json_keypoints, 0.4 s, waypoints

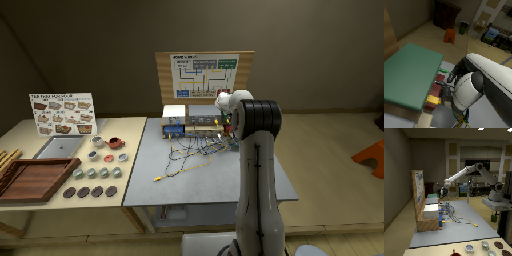R 778 -173 129, 31 0 -95, -8 -100 -2, 4, tips 25 48 154, 25 85 157, 9 62 105, -14 57 93, -31 56 84. Base. Head -2 42. Camera 26 153 794, 74 -3 -67, -3 -100 0
{"arm": {"points": [741.3, -172.8, 243.0, 779.4, -161.2, 129.2, 777.5, -184.9, 128.6], "thumb": [24.7, 48.1, 154.5], "index": [25.4, 84.9, 156.8], "middle": [9.2, 61.6, 104.7], "ring": [-13.8, 57.3, 93.3], "little": [-30.5, 55.5, 84.4]}, "base": [0.0, 0.0, 0.000], "head": [-0.034, 0.732]}

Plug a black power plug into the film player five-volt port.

{"arm": {"points": [739.2, -173.4, 242.6, 777.4, -162.1, 128.8, 775.6, -185.2, 128.3], "thumb": [24.6, 48.0, 154.8], "index": [25.1, 84.5, 156.5], "middle": [9.1, 61.7, 105.0], "ring": [-13.8, 57.4, 93.5], "little": [-30.1, 55.4, 83.8]}, "base": [-0.1, 0.0, 0.000]}
